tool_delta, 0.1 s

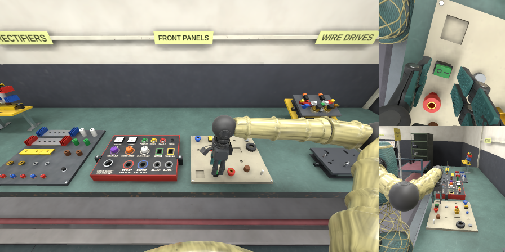R 124 561 420, 0 100 0, 0 0 100, 44. Base. Head -12 38. Camera 1437, 0 61 79, 100 0 0

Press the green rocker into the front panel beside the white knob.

R500501511500500500500 B500500500 E500500
